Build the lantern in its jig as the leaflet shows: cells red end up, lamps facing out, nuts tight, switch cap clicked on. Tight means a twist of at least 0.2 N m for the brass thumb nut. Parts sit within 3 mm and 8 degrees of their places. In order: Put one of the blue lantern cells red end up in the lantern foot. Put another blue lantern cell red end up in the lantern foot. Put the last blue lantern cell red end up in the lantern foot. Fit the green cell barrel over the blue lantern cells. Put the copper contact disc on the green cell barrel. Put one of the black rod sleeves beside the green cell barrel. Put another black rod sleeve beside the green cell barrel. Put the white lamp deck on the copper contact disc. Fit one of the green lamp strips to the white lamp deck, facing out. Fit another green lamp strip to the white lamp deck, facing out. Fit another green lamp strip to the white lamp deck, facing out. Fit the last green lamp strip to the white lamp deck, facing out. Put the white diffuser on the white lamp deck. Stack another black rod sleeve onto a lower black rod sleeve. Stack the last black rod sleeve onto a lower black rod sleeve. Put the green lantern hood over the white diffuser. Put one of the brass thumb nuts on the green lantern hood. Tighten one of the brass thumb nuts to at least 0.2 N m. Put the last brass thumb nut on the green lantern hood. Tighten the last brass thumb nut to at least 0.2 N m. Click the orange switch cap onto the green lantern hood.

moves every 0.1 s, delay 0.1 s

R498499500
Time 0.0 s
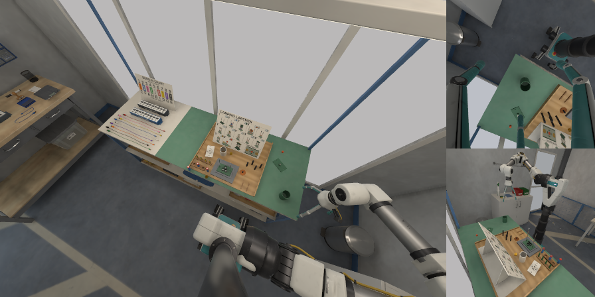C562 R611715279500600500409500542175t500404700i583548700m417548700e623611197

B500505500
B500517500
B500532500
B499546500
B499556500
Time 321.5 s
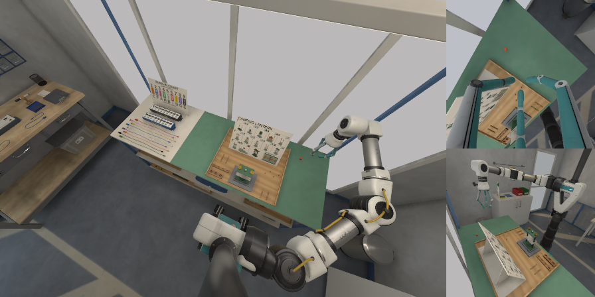C562 R639709353499600500470499405029t500479699i518510700m482511700e627649266

R501504500
hold
R498499499
hold
hold
R498499499
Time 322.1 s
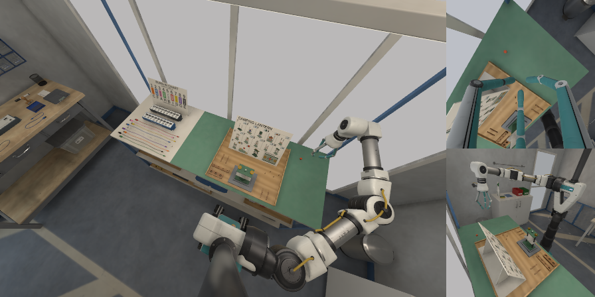C562 R640710354499600500470500405029t500479699i518510700m482511700e627649266

R498503499e499506501
R498508499e500512501
R498515499e499517501
R498520500e500523502
R498525499e500526501
R498525499e500529502
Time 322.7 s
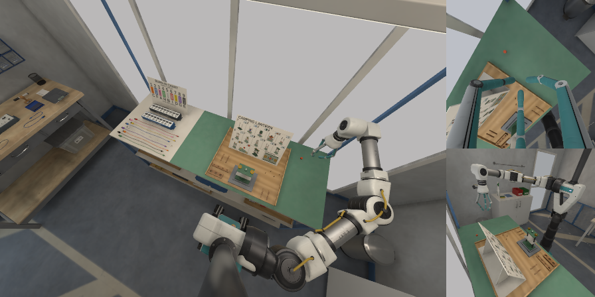C562 R640712354500600500470500405029t500479699i518510700m482511700e628652266

R499527499e500531501
R498523499e501527501
R498525499e501528501
R498526499e501530502
R499527499e501532503
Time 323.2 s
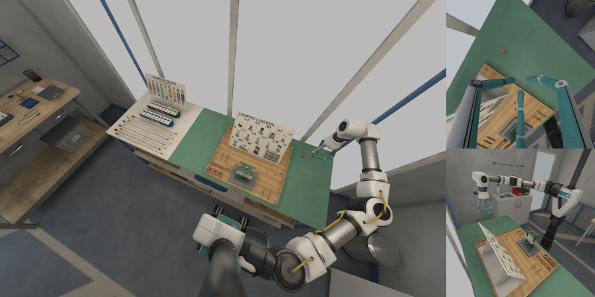C562 R640712352500600500470500405029t500479699i518510700m482511700e628652264

R499523500e501528502
R499523500e501527502
R498521500e502525501
R498524499e502528502
R498523499e502528502
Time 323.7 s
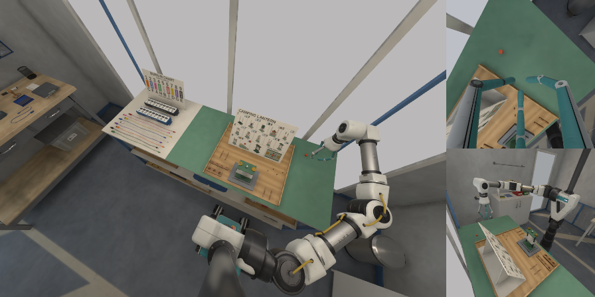C562 R639713350500600500470500405029t500479699i518510700m482511700e627653262

R498521499e502525502
R498519499e502523503
R498518500e502521502
R499518500e503521502
R499522500e503526502
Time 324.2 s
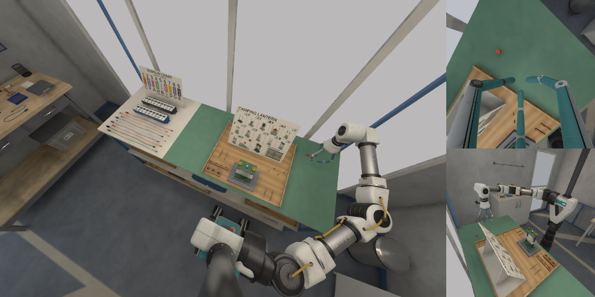C562 R637713346500600500470500405029t500479699i518510700m482511700e627654258

R499522499e504526502
R498525499499500500500e504530502
R498525499e504531502
R498525499e505532502
R499525499e506533501
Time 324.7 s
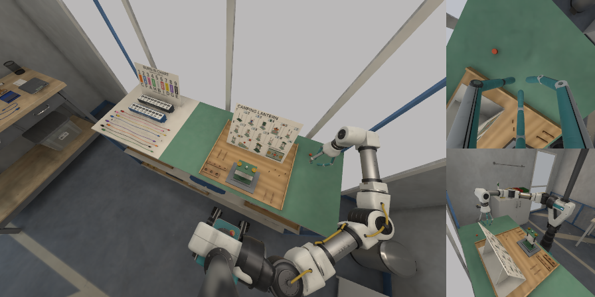C562 R634713341500600499470499405029t500479699i518510700m482511700e626655253

R499525499e506534501
R499524499e506534501
R498519500e506531501
R498512499501500500500e505525502
R498505499
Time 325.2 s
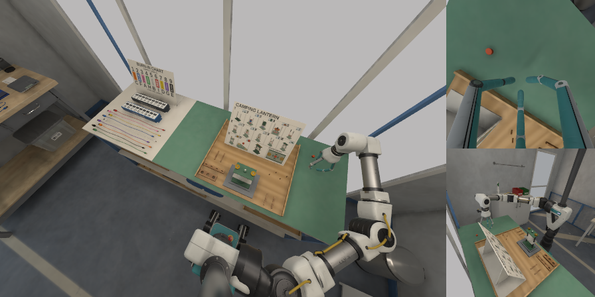C562 R630711331500600499470499405029t500479699i518510700m482511700e624656244

hold
R498499499
hold
hold
hold
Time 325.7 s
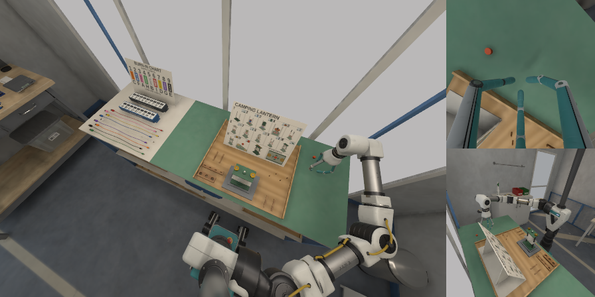C562 R629710329500600500470500405029t500479699i518510700m482511700e624656242

hold
R499492500
R500485502
R505481513
R512483525500499499500
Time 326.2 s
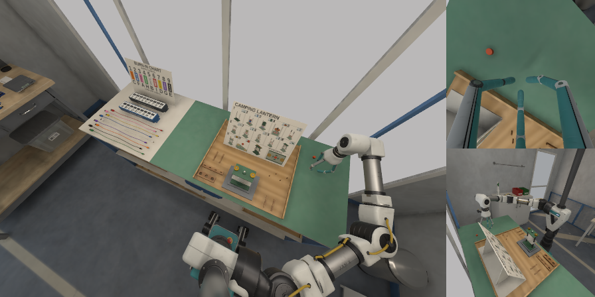C562 R630707331499600500470500405029t500479699i518510700m482511700e623654244

R520492540500498499500
R525502550500497499500
R525511550500497499500
R522517544
R516519531
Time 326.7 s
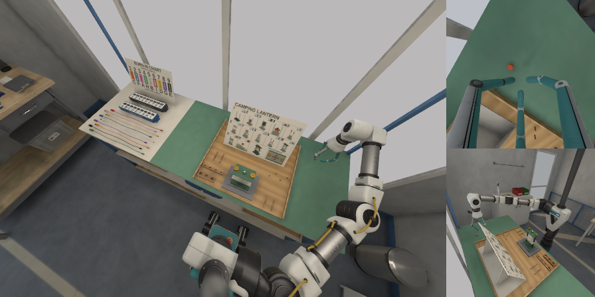C562 R639708349499600499473499404029t500479699i518510700m482511700e610649265

R510519519501499498500
R505516508
R501513503
R499508500
hold
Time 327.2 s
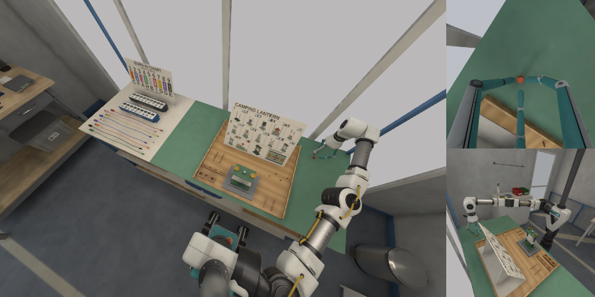C562 R643715354500600500474500403029t500479699i518510700m482511700e604650273

hold
hold
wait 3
R497498497
hold
hold
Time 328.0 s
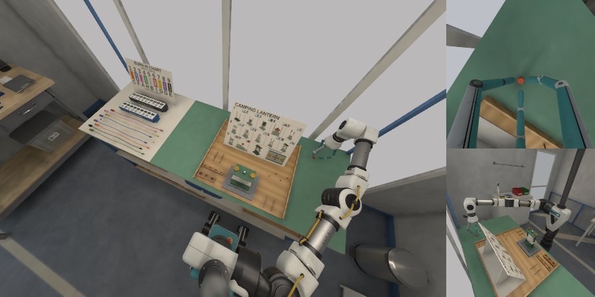C562 R643715354500600500474500403029t500479699i518510700m482511700e604650272

hold
hold
R497504498
R498509498
R498514498
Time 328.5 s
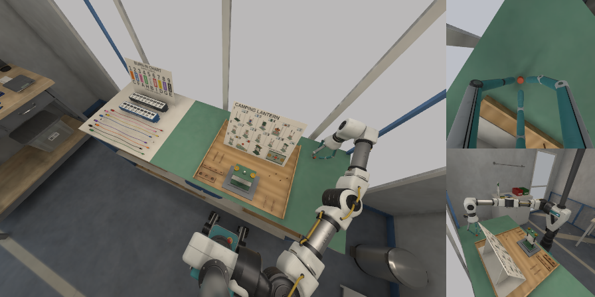C562 R643716354500600500474500403029t500479699i518510700m482511700e605651272

R498514499
R497512499
R498508499
R498504498
R498501498
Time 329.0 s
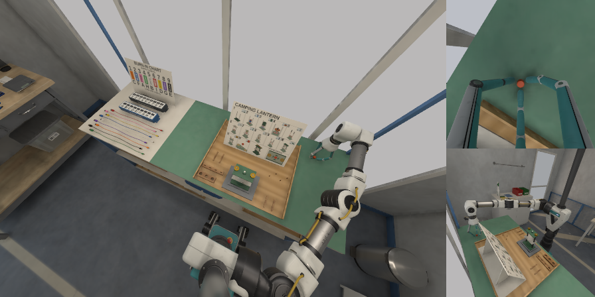C562 R643721354500600500474500403029t500479699i518510700m482511700e605654272

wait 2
Rt500502500i497499500m502498500
Rt500504500i495498500m504497500
Rt500504500m504497500
Rt500504500i495497500m505498500
Rt500504500i495497500m505498500
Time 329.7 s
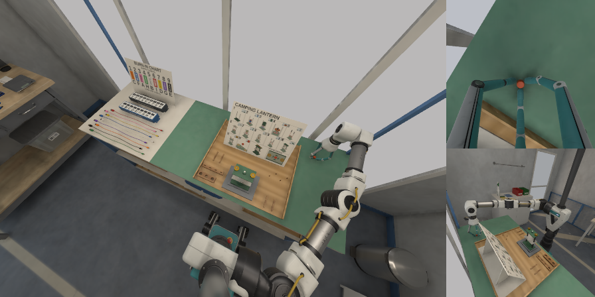C562 R643722354500600500474500403020t500483699i513508700m486508700e605654272

Rt500504500i495497500m505498500
Rt500501500i498499499m501499499
Rt500504498i493496497m506496497
Rt500508497i488493495m512493495
Rt500511496i486492494m514492494
